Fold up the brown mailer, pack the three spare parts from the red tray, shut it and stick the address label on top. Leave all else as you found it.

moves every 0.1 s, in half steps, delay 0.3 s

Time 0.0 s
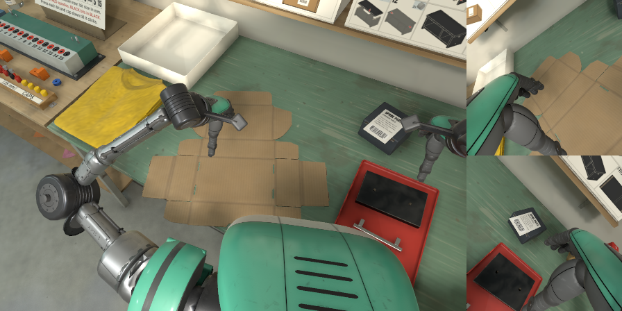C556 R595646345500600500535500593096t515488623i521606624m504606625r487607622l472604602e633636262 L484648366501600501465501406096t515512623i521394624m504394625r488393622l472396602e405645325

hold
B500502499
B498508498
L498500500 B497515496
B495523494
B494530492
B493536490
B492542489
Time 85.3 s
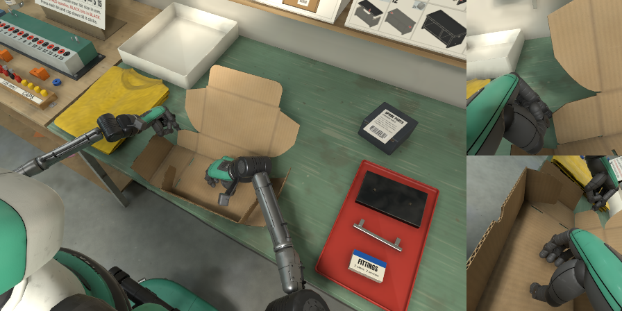C556 R481705359500600500418500558043t515518624i521576625m504576625r487576622l473578610e520659266 L445699413555583502471522407000t521456580i517452624m507457574r490460566l477462559e342666340

L510502489
Rt500505500
Lm499500500
L501504496
L489498482t499500500e479492493
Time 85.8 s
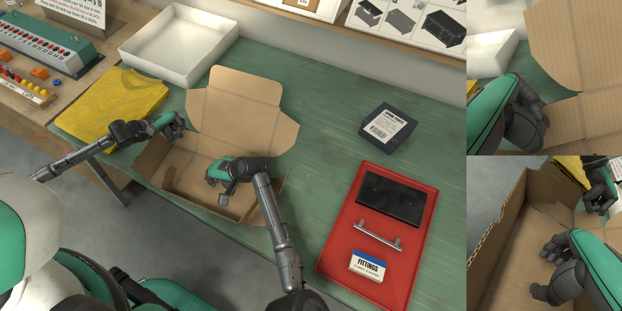C556 R481705359501600500418500558043t515518624i521576625m504576625r487576622l473578610e520658266 L450700409555583503471523407000t521456580i517452624m507456574r490460566l477462559e345669337

Rt501505500i500505501 L475492466
Rt501504500 L472486457m500501501
L483478455
L497474453t501500500
Ri499506501 L508478451
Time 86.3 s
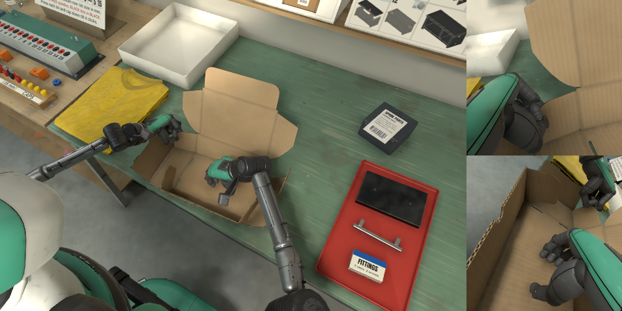C556 R481705359501600500418500558043t515518624i521576625m504576625r487576622l473578610e520658266 L446698402555584503471523407000t520456580i517452625m506456574r490460566l477462559e339668334

Rt500504500 L518486452
Rt500503500 L527492454
Rt501503500 L537500457i500501500
L544508464
Ri500507500 L550512477
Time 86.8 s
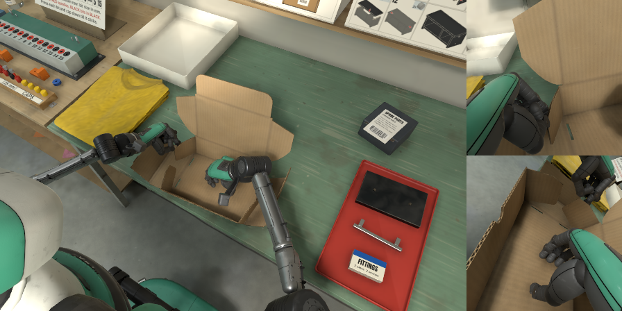C556 R481705359500600501418500557043t515518624i521576626m504576625r487576622l473578610e520658266 L448693389555583503471523407000t521456580i517451625m506457575r490460566l477462559e337670329

L554514488i500501500
L557516499i500501500e552518506
L554516506e547514509
Rt501502500 L533512509
hold
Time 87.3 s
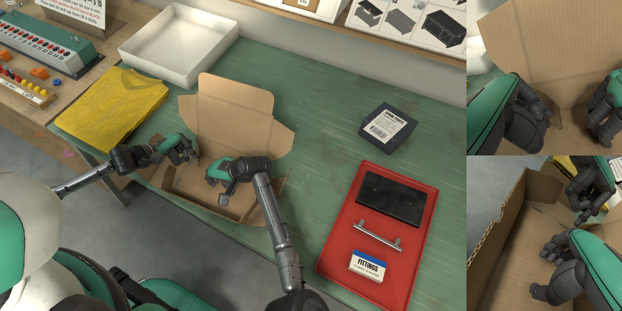C556 R481705359500600500418500558044t515518624i521577625m504576625r487576622l473578610e520658266 L460695382555584503471523407000t521456580i517452625m506457575r490460566l478462559e346676326

Ri500504500
Li500499500
Rt501502500
L498500502i500498501
Ri500503501 L474492496i499497501
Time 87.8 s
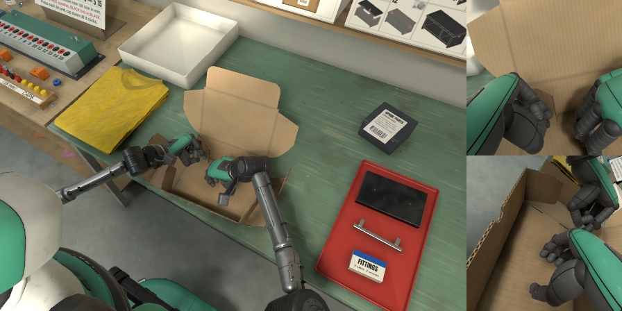C556 R481705359501600500418500558044t515518624i521578625m504576625r487576622l473578610e520658267 L465697383555584503471523407000t521456580i517454624m506457575r490460566l477462559e353678328

L448486494
L436486506i500501500
Rt501502500 L438490521i500498501
L446494536i500499500
L457496544i500501500
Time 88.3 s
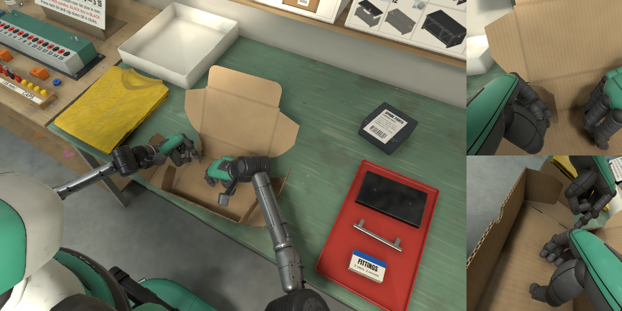C556 R481705359500600501418500558044t515518624i521577625m504576625r487576622l473578610e520658267 L458695382555583503471523407000t521456580i517451625m506457575r490460566l478462559e347677327

Ri500503500 L475498531
L492500515
hold
Rt500502501i500502501 L502502502
hold
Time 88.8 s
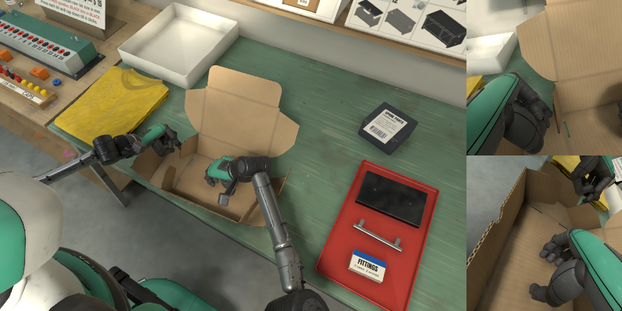C556 R481705359500600501418500558044t515517624i521577625m504576625r487576622l473578610e520658266 L446693390555583503471523407000t521456580i517452625m506457575r490460566l477462559e336669329

hold
L502504502
hold
hold
L501502504
hold
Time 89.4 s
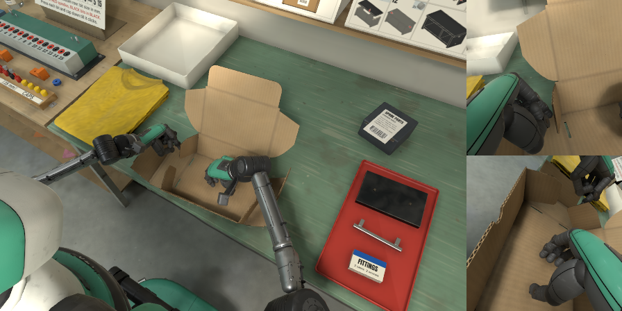C556 R481705359501600500418500558044t515517625i521576626m504576625r487576622l473578610e520658267 L447693390555583503471523407000t521456580i517452624m506457575r490460566l477462559e336670329

Rt500502500 L502502502
Ri500502500 L501484496502508500500
L496452487508520503500e469458530
Rt500502499 L493430483512528504500e457438540
L493424481514532504500
L495434479511528510500
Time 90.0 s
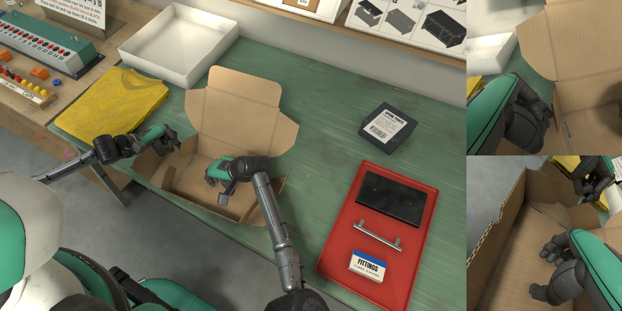C556 R481705359500600500418500558044t515517625i521577626m504576625r487576622l473578610e520658267 L447692390555583502468523408000t521456580i517452624m506457575r490460566l477462559e335669330

L501454480509520520500
L505474479508514528500
L507482479507510531500
L507484479507508533500
Rt500503500 L507484479507508533500
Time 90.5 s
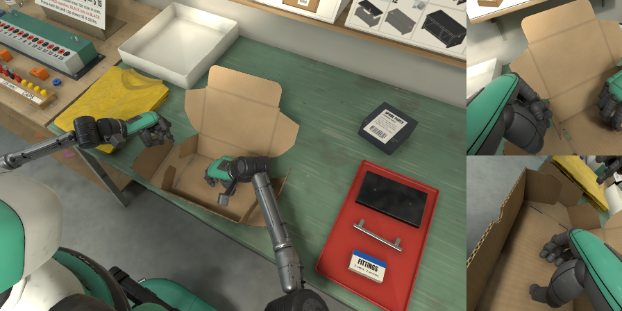C556 R480705359500600501418500558045t515517624i521576625m504576625r487576622l473578610e520658266 L445675383547588500445529421000t521456580i517452624m506457575r490460566l477462559e328654340

Rt500503501 L507484479507508533500
L509486479507508533500
L506490485506506527500
Ri501501500
L502500502
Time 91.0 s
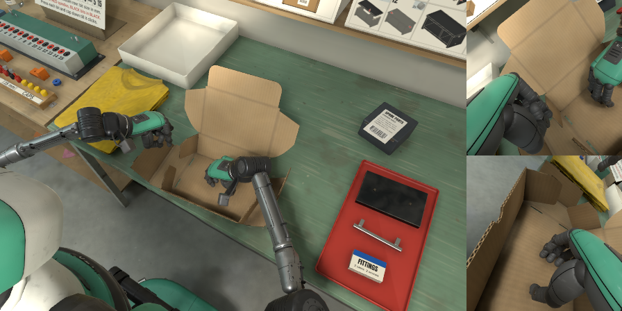C556 R481705359500600501418500558045t515517624i521577625m504576625r487576622l473578610e520658266 L445670377518598504433515428000t521456580i517452624m506457575r490460566l477462559e339654349

L502500502
hold
Lt499500503i499495501
Lt497505521i498474504m500497510r500500505l500500502
Lt496526539i499445499m498473534r498491529l501501514
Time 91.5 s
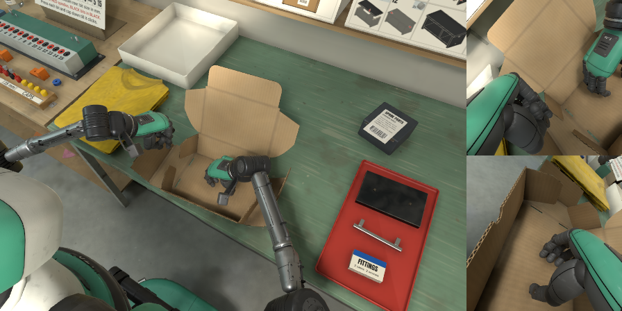C556 R481705359501600500418501558044t515517625i521577625m504576625r487576622l473578610e520658267 L445669375507600506429509430000t521456580i517452624m506457575r490460566l477462559e345654352

Ri500500501 Lt496557536i501430485m498435538r496453548l497479541
Lt496572508i505444479m498421521r494424537l493437539
Lt496554491i505470483m500443501r496422509l491416509
Lt498529485i504489492m501474494r502457493l495438488
Ri500501500 Lt500510491i502497497m501489495r503483493l499473483
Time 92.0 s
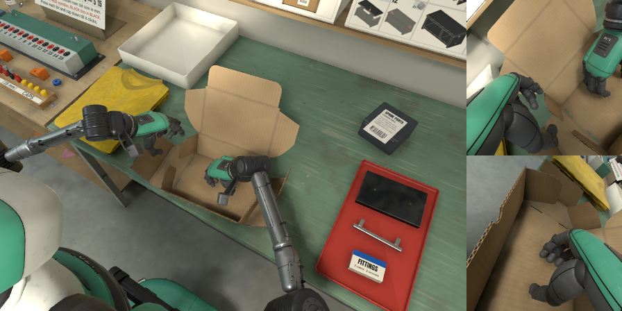C556 R480705359501600500418500558044t515517625i521576626m504576625r487576622l473578610e520658267 L445669375507600506429509430096t516507623i517381616m503399617r485420615l474442601e345654352

Lm500494497r503491495l501492492
L507504505498492502500t501502498r501493496l500495494
Rt500503500 L519510507493478505500
Ri500501500 L529514509491468507500
Rt500504500 L531516509489466506500l500499499
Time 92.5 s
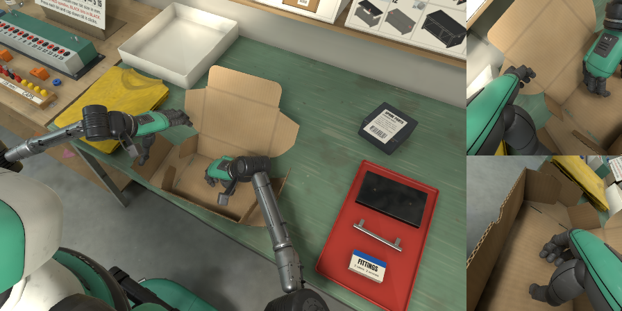C556 R480705359501600500418500558044t515517625i521576626m504576625r487576622l473578610e520658267 L446669375507600506431509428096t515536607i521371607m504370608r488370605l470377586e346654352

L529516509489466504500
L529516511491466505500
L529516511491466507500
L531514509489464506500
L531516509489464506500
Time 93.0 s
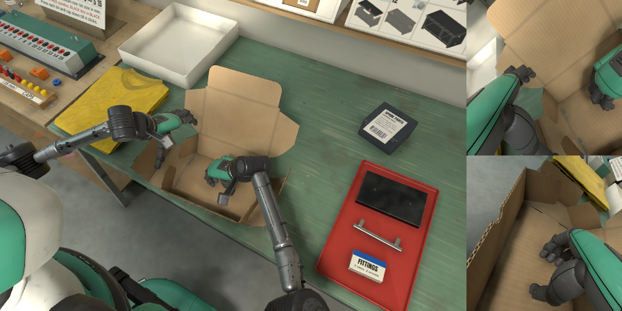C556 R481705359501600500418500558044t515517625i521577625m504576625r487576622l473578610e520658267 L453673377501600497457498410096t515536607i521371607m504370608r488369605l469375583e363659354

L529516511491466505500
Rt500503499 L520522503493472505500
L509532493495482503500e515506494
L501530492
Ri500500501 L498516498498498500500
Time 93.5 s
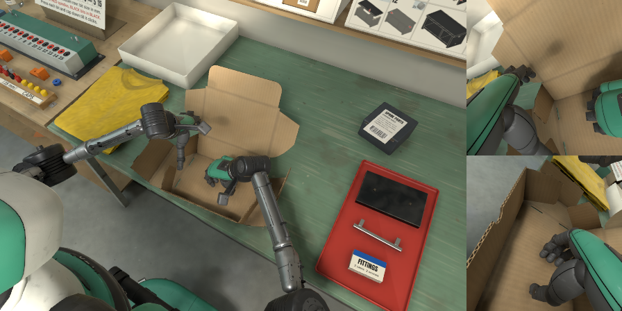C556 R481705359501600500418500558044t515517624i521577625m504576625r487576622l473578610e520658267 L460677378499599488488488402096t515536607i521371607m504370608r488369605l469375583e379661353

Rt500504500
L502502502500500500500
hold
hold
Rt500505501 L498508498
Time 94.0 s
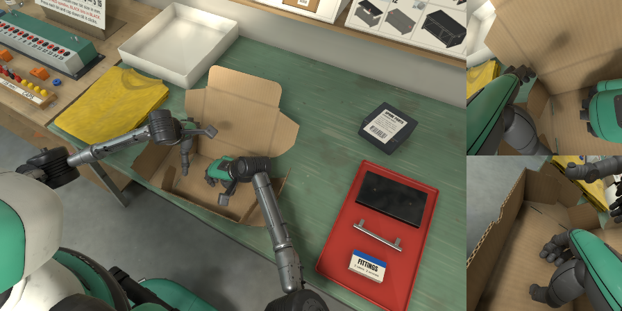C556 R480705359500600501418499558045t515517624i521576626m504576625r487576622l473578610e520659266 L460681376499599486491486401096t515536607i521371607m504370608r488369605l469375583e379662353

L495518493
L495522491
Ri500500499 L496520489
L494516485
L491512482
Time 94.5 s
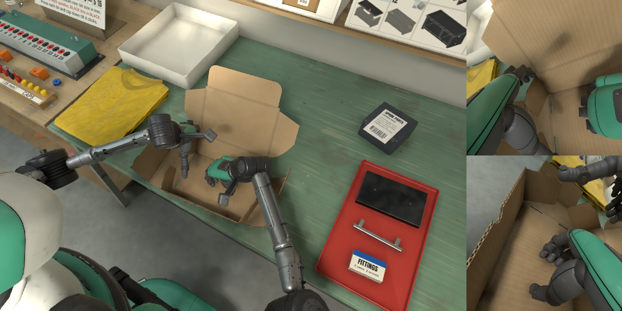C556 R481705359500600501418500558044t515517625i521576626m504576625r487576622l473578610e520658266 L459684375499599487491487401096t515536607i521371607m504370608r488369605l469375583e378662352

L491510480
L491510480
Rt500503499 L491512480
L491514480500500500500
L491518482
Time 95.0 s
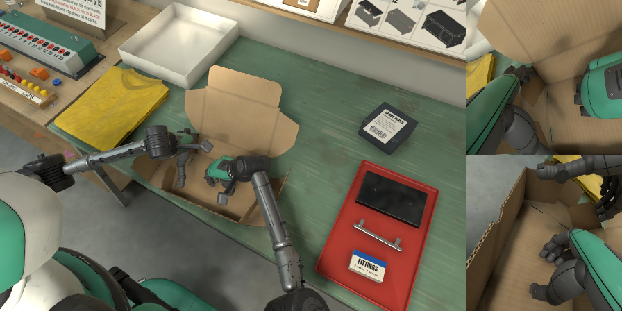C556 R481705359501600500418501558044t515518625i521576625m504576625r487576622l473578610e520658267 L456687369499599487491487401096t515536607i521371607m504370608r488368604l469375583e374665349

Ri500500501 L492520485502500500500r500502502
L496528489512502500500r500503502
Rm500501501 L501532496521502497500r501504503
Rt501504500 L502524498514502498500
Lr502505504
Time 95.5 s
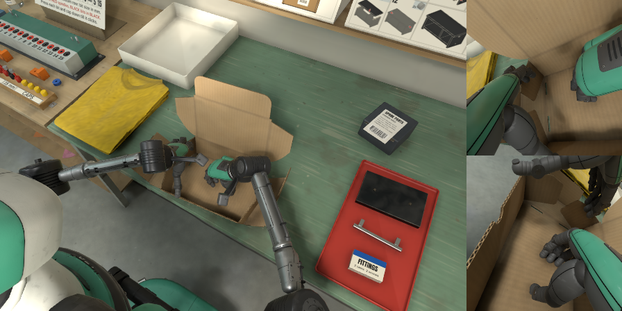C556 R480705359500600501418500558044t515517624i521576625m504576625r487576622l473578610e520658267 L454691365500600494491494401096t515536607i521371607m504370608r486367603l469375583e371667347

Lr502506504
Lr503506505
R500518498t501504501 Lr503507505
R501500496
R501472496
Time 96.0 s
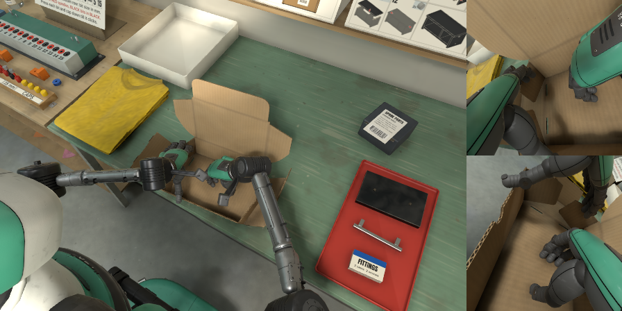C556 R480705359500600501418500558044t515517624i521576625m504576625r487576622l473578610e520658266 L454693365500600502491502400096t515536606i521371607m504370608r486367603l469375583e369668347

R502434500i501500500m500500499 Lr503507505
R504406501t500498500
R505398497t500497500
R509400495t499496499i499500499r500501500l500501500e521462507 L500504500r501502501
R531418485507496507500t500495500i499503500m500503501r500503500l500503500
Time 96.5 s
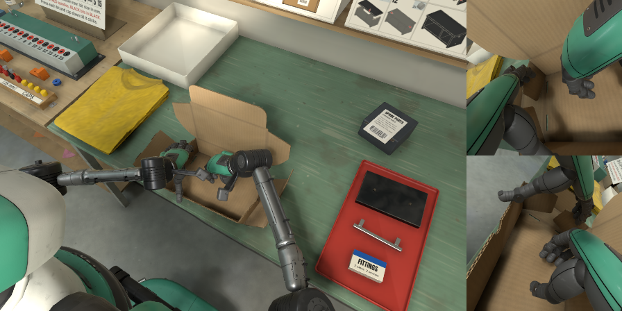C556 R481693358500600500418500558041t516521625i522576626m504577625r487576622l473578610e523655267 L454694365500600502491502400096t515537606i521371607m504370608r489372606l469375583e369668347

R557438472516492513500t500496500r500503500 Lr500501500
R579456462524490516500m500502500 Lr499500500
R590464457528488518500
R592470456527486520500 L502502500498500500500r500499500
R592474457525488520500
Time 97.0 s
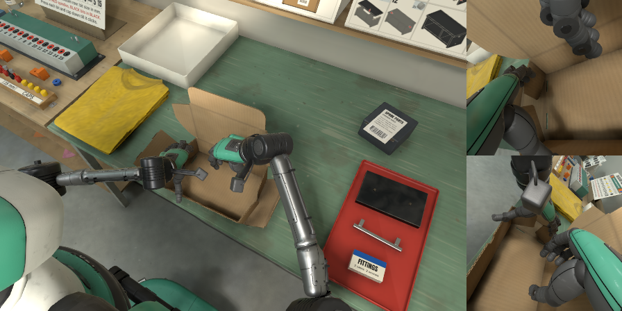C556 R492672353493599512416487553049t515515625i521579626m504579626r487579622l473581610e530649258 L454694365500600501491501400096t515537606i521371607m504370608r488372606l469375583e369668347

R585492463518490525500 Lr500499500
R578512466511490532500
R571528471505490535500
R569536474501490535500 Lr501500500
R569538474498492536500
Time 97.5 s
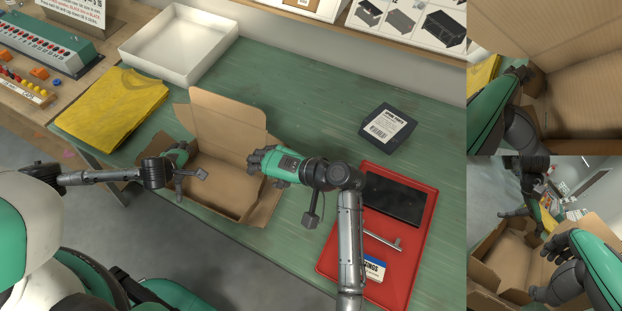C556 R514667342469590530418459539050t515514625i521579626m504579625r487579622l473581610e531650243 L454694365500600501491501400096t515537606i521371607m504370608r487370605l469375583e369668346

R563536475499492534500
R537524483499494520500 Lr501500500
R511512496499498506500
R500504500
hold
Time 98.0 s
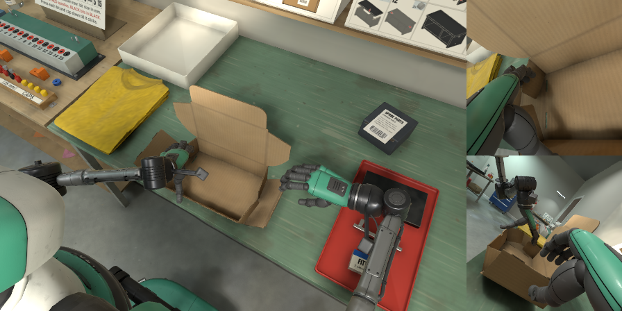C556 R528674336443577528430436533050t515514625i521579626m504579625r487579622l473581610e529653249 L454694365500600501491501400096t515537606i521371607m504370608r487369604l469375583e369668346

Lr500501500
hold
R500502500
R500502500
Lr500502501
hold
Lr500502502
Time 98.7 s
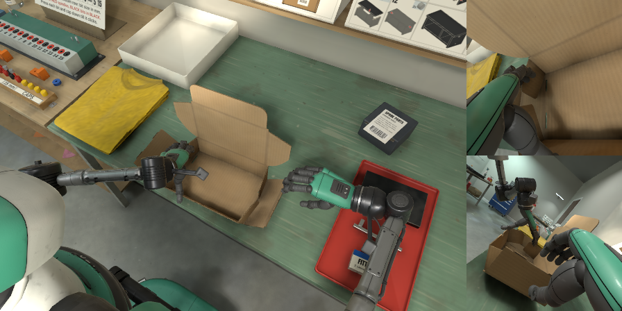C556 R529675336442577528431436533050t515514625i521579626m504579625r487579622l473581610e529653250 L454694365500600501491501400096t515537606i521371607m504370608r488369604l469375583e369668346

hold
R500518498503502507500t500499500i500501500m500501501r500501500l500501500e498504498
R503552494506506513500e490518496
R505578491509510518500m500501500e479530503
R505584491511510520500e474532512
R492562497509508518500e477526515
R470528512506504513500e481522505 Lr500501501
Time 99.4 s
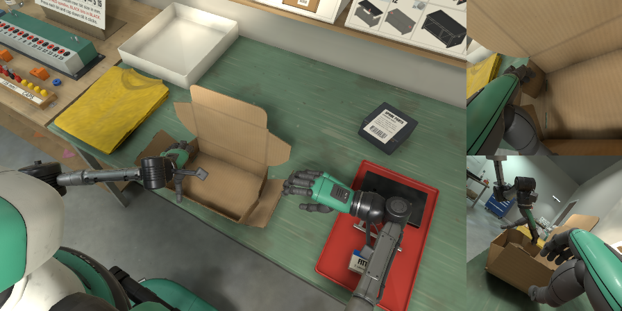C556 R529680335439573530434432533051t515514625i521580626m504580626r487580622l473582610e528655250 L454694365500600501491501400096t515537606i521371607m504370608r488369604l469375583e369668347

R458502522505502509500
R454496523505500509500
R456496524505500507500
R458500520501500504500
R463502519
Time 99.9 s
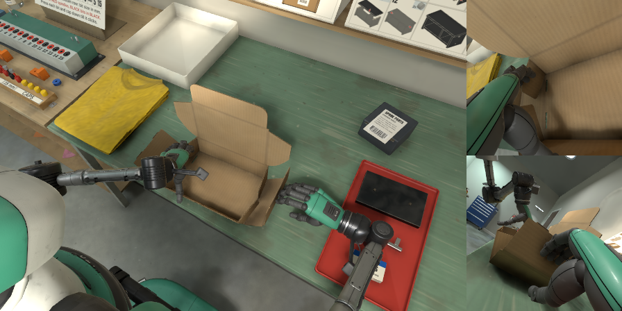C556 R523692337431560540448420530052t515514625i521580626m504580625r487580622l472582610e521663252 L454694365500600501491501400096t515537606i521371607m504370608r487369604l469375583e369668346

R467502517
R469498517502500500500i501499499
R471492516
R472484514
R474480514e503500492 Lr501502501
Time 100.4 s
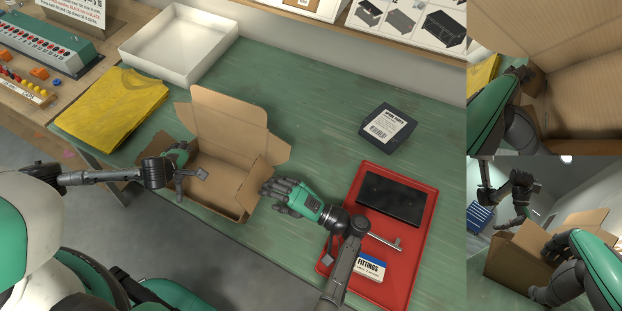C556 R513692343429558541450418529052t515514625i521581626m504581625r487580622l473582610e518666252 L454694365500600501491501400096t515537606i521371607m504370608r487369604l469375583e369668346

R474482514t500503499i499499500r500498500l500498500
R474486514498500498500t501511498i499495500m500497499
R476494512494500489500t501521496i499490499m500495499
R482502509489500480500t502524495i500487499m500493499
R489506506486500474500t499492501i500502501m500500501
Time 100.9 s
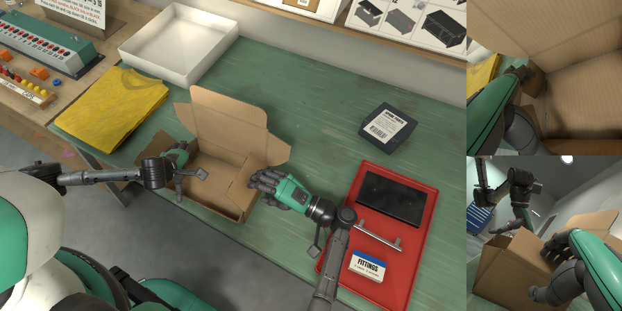C556 R506688346429558541450418528051t515514625i521580625m504580625r487580622l473582610e518667250 L454694365500600501491501400096t515537606i521371607m504370608r488369604l469375583e369668347

R491508505482500471500t499483503i500507501 Lr500499500
R493508503488500476500t498480503i500508501
R498506500494500487500t500493501 Lr499499499
Rt500499500i501500500
Ri500498500
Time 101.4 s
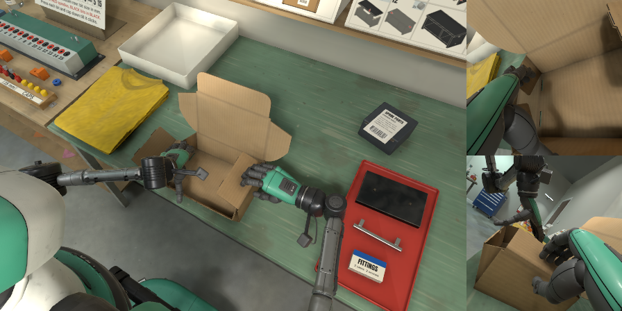C556 R502689348441574533436432537040t515522624i521576625m504578625r487578622l472580610e521664249 L454694365500600500491500400096t515537606i521371607m504370608r488370605l469375583e369668346

Rm500496500
L507500505500494500500
Rm500495500 L522502514500484500500
L530504515502476500500
Rm500495500 L526504512504474501500e549500497
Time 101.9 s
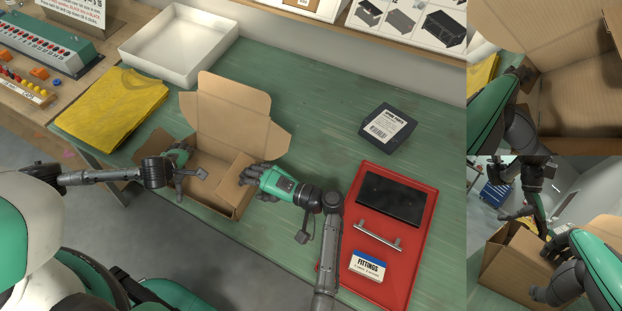C556 R502689348445578532433437538049t515515624i521579626m504581625r487578622l472580610e522663248 L454694365500600500491500400096t515537606i521371607m504370608r487369604l469375583e369668346

R498506502497500495500t500503500i500497500m500496500r500497500l500497500 L517506507504478501500e535498497
R495512503490500484500t500508499i500495499m500498499r500494500l500494500 L508504503t504500500
R493516503486500476500r500494500
R495524503484500473500m500499500 Lt506500500
R498534502485500477500 L502506500t506500500
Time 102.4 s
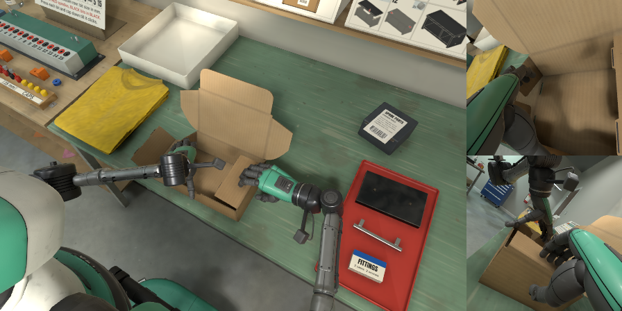C556 R502690349448580530431440539045t515517624i521576626m504577625r487577622l472579610e522663249 L460694368500600501510501401096t511536606i521371607m504370608r487369604l469375583e379669346

R500548500488500484500
R504554499495500495500
R507556497502500510500r500498499
R507556497505500521500r500498499
R507552497507500523500r500498499e481522503
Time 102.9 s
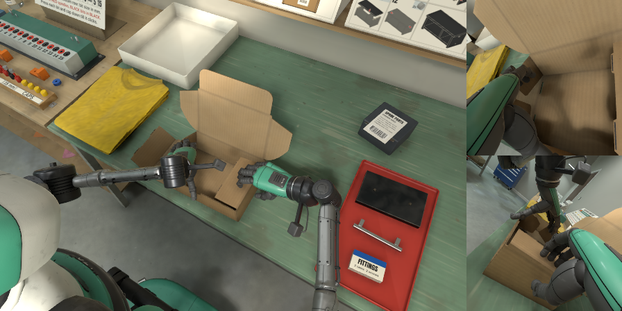C556 R502691348459588526423452542042t515523623i521580625m504581624r487576622l472575610e524660249 L460694367501600502510502401096t516537606i521371607m504370608r487369604l469375583e380669345

R507546497505500519500r500498499
R506540499500500510500r500499500 Lt502499501
R506536499497500506500r500499500 Lt501499501
R508534499497500504500r500499500
R508532499496502501500r500499500
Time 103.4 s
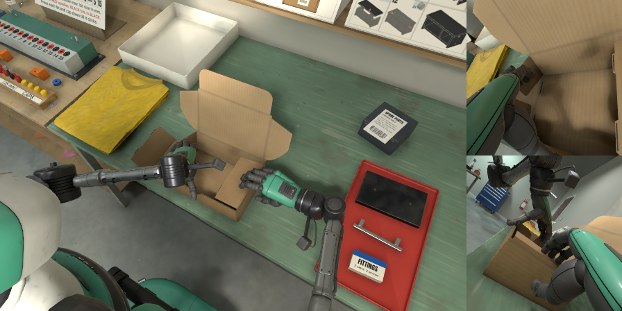C556 R503694348440572536437431534048t515523623i521585625m504586625r487582622l472575610e520665250 L460694367501600501510501401096t516537606i521371607m504370608r487369604l469375583e380669346

Rr500499500
Rr500499500l500501500 Lt500499500
Rr500499500
Rr500499500
Rr500499500l500501500
Rr500499500 Lt500498502
hold
